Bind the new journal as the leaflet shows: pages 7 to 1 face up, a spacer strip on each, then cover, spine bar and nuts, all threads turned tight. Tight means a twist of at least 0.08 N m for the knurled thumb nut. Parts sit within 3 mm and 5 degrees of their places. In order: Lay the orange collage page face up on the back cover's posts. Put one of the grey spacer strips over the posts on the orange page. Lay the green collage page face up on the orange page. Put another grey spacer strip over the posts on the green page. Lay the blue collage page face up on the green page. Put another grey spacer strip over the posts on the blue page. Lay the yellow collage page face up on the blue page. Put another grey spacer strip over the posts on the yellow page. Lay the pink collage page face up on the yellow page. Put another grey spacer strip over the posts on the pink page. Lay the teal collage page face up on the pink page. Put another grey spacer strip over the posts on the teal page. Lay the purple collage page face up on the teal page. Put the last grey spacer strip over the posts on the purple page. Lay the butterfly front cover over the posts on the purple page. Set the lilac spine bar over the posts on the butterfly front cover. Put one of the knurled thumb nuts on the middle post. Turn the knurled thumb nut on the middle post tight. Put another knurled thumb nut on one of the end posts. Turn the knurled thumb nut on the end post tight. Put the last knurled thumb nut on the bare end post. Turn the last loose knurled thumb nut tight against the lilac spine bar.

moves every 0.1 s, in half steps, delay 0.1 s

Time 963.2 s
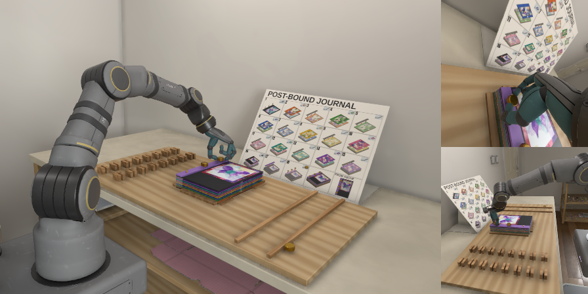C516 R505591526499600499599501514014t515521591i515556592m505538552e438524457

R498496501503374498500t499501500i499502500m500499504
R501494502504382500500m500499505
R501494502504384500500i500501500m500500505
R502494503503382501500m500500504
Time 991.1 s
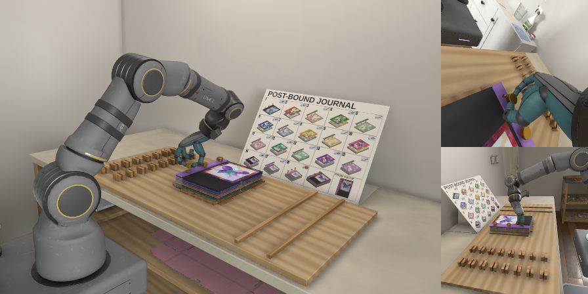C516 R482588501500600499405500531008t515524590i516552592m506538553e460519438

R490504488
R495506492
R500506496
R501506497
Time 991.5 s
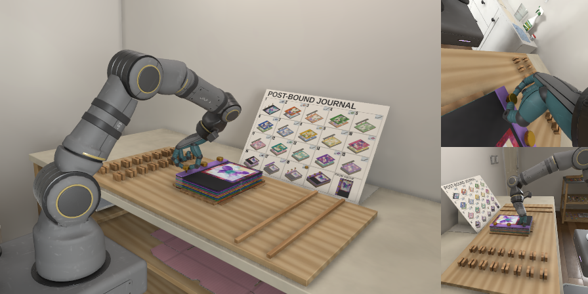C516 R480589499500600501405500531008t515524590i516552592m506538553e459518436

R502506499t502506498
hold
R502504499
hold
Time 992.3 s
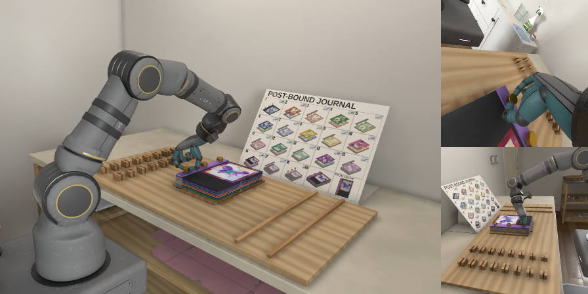C516 R480590499500600501405500530008t516524591i516552591m506538553e459518437

R503502498498586501500
R503500498500622500500
R503500498500638500500
R505500497500644500500
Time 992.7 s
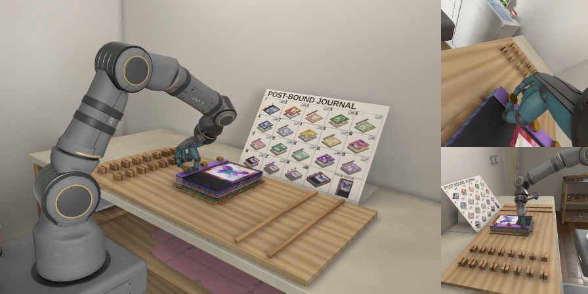C516 R480590499500600500421500561008t516524591i516552591m506538553e454514432

R504500495501644502500
R502500496501640502500
R501500494500632500500
R500500496500614500500
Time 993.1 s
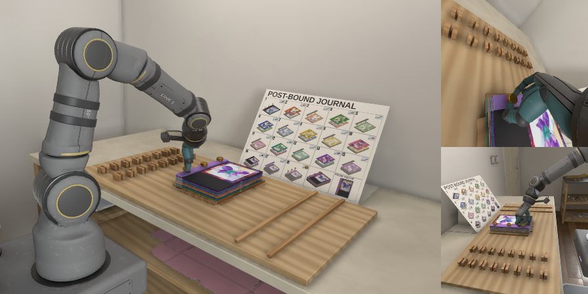C516 R481590498500600499496501600008t516524591i516552592m506538553e440508422

R500500496502598499500
R499500498503586501500
R499500498503580501500
R497500499502578499500
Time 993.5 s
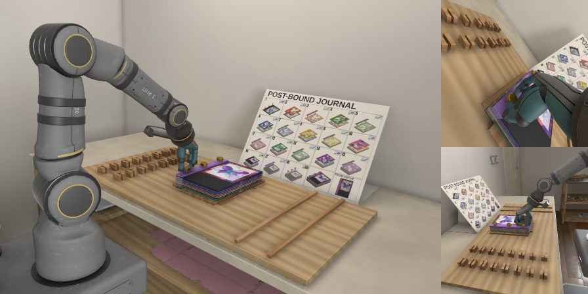C516 R481590498499600499550501587008t516524591i515552592m506538553e432506417

R497502499502582499500
R497502499501588497500
R499500498501600497500
R500498500501610497500
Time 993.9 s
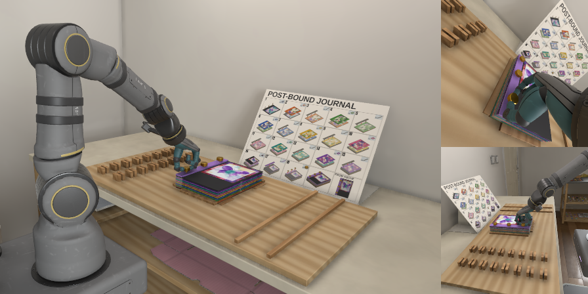C516 R480591497498600499583502556007t515525590i515552592m506538553e429507418

R500496500502622496500
R500498500501632494500
R500498500500640496500
R498498501498644497500e597552595
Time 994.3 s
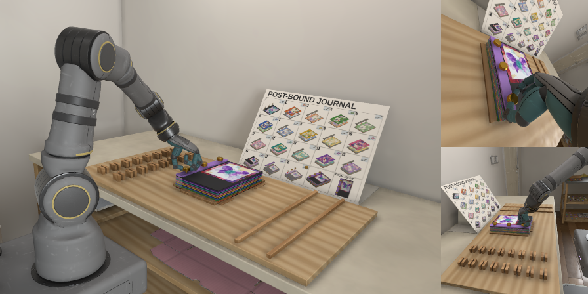C516 R480590497498600501600502493007t515525590i516552592m506538553e439508425

R498498501499644498500
R498500501497644499500
R498500501497644499500t502506498i501493496
R498500501496640500500e533558574
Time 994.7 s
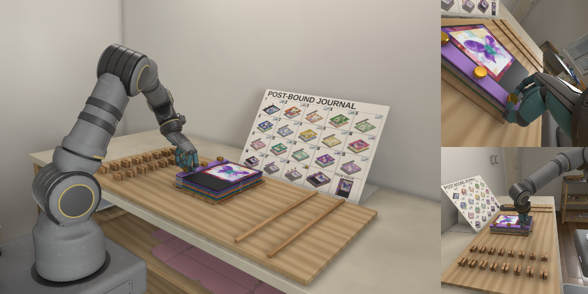C516 R480590497499600502565502424008t515524591i516552592m506538553e452516439

R500500500496604500500
R500500500497560499500t501506498
hold
Rt501507497
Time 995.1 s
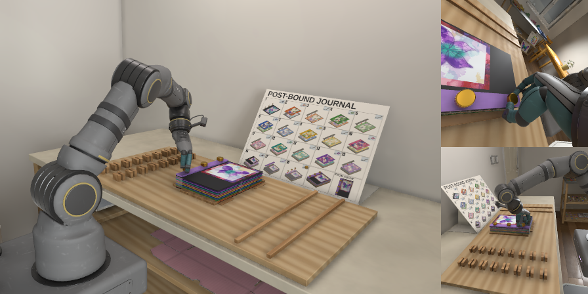C516 R479590498500600500517500401008t516524591i516552592m506538553e457523448

hold
hold
R503498501500494500500t500504499i500496498e491498501
R504496500500480500500t500501500i500499500e483490499
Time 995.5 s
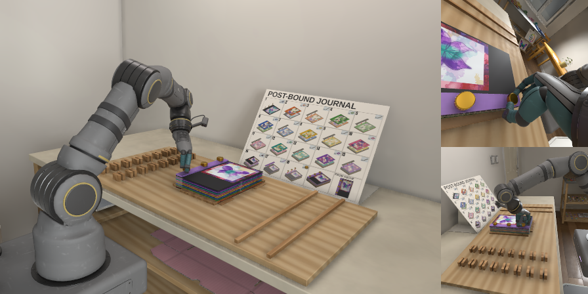C516 R479590498500600500515500401008t516524591i515552592m506538553e457524449

R504496500500442500500t500499500i500501500
R503498498500402500500t500498500i500501500
R503498498500372500500t500497499i500501499
R503498498500356500500t500497500i500502500
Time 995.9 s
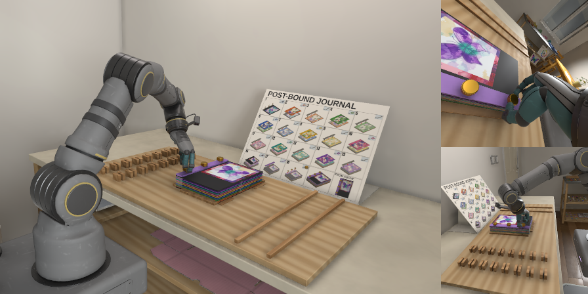C516 R480590498500600501547501412011t516522591i515554592m506538553e453520447

R503498498500350500500t499497500i500503499
R503498498499350498500t500499500i500503500
R502498499499350498500t500501500m500499504
R500498500499352498500t499501500m500498506
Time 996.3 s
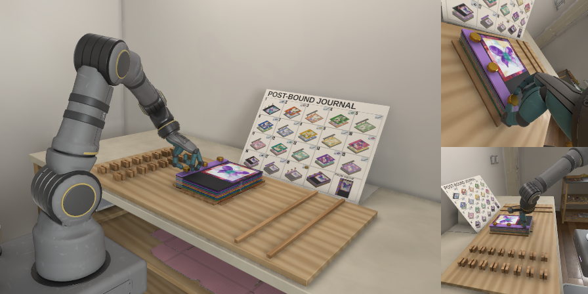C516 R481590498499600501597501474015t515520591i515557592m506538553e444511433

R502498499501362497500t499501500i499501500m500499507
R502498499502376499500m500500505
R503498501502392499500m500501504
R504496502503406501500
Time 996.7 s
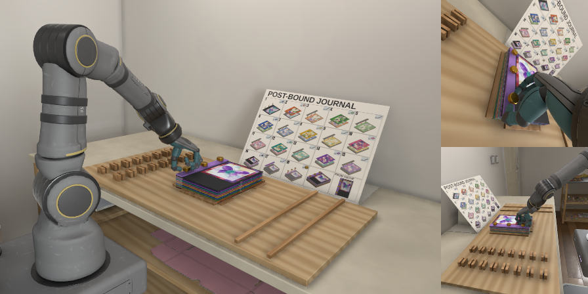C516 R480590497499600499588502548014t514521591i514558592m506536560e432507420

R507496503504416500500
R507496503503420498500
R507498503503422498500
R505498504502418499500
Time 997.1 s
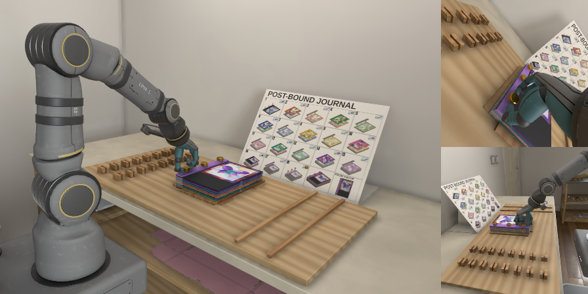C516 R480590497499600499556501583014t514521591i514558592m506537562e430506416

R502498503502412499500
R502498506503398501500
R502496506504378500500
R502496506504362500500
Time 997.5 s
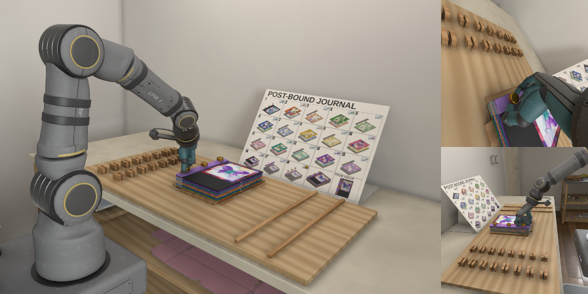C516 R480590498499600498510502599014t514521591i514558592m506537562e435507419

R500496504504354500500
R499498503503350501500
R498500501501348502500
R499502498499348503500
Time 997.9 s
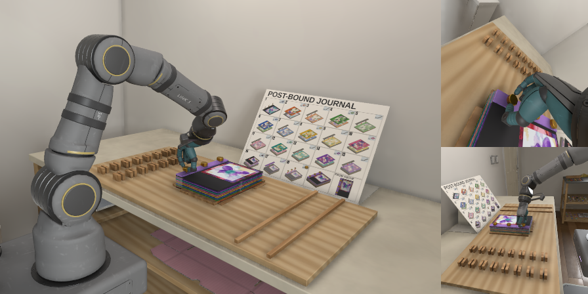C516 R480590499501600500436501577014t514521591i514558592m506537562e446510429

R501502497499350503500
R501500497498350501500
R501500497498350501500
R499500498498372501500
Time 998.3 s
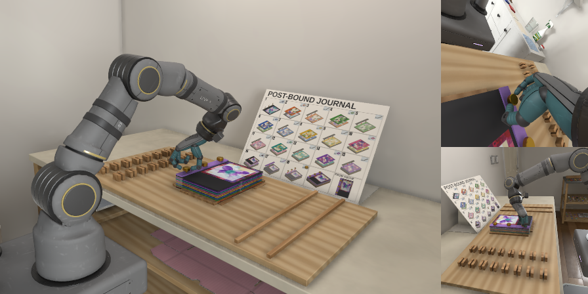C516 R480590498500600500400500503014t514521591i514558592m506537562e458519441

R501500497498416501500
hold
R502500499500484500500
hold
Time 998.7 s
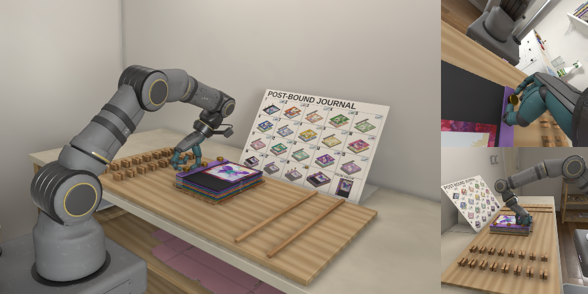C516 R480590498499600500409499458014t514521591i514558592m506537562e460526449

hold
hold
R500498500500502500500t500502500i500498500
R500498500499504498500t500505500i500495500
R500498500499508498500
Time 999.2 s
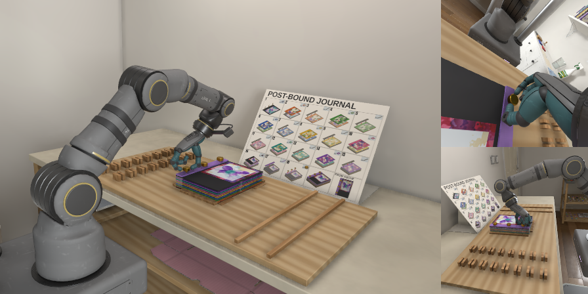C516 R480590498499600500410500457013t514521591i514558592m506537562e461526449

R500500500500518500500t500501500i500497500
R500500500500552500500t500504498i501496498m500500499
R502500499500592500500t501512494i502489493m500500497
R502498499500622500500t502519490i503483489
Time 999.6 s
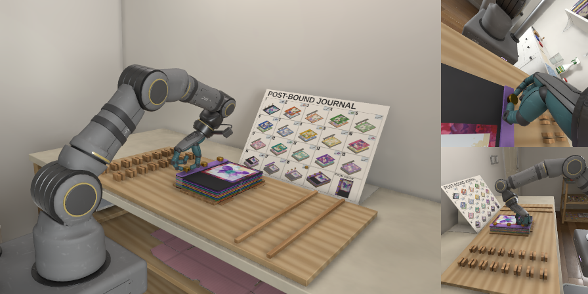C516 R480590498500600500406500467009t514523591i515554592m506537562e460525448

R502498499500636500500i503484491m500500497
R503498498501642502500t503520490i503483490m500500497
R503498498501644502500
R503498498501644502500t503518490i502483490m500500497
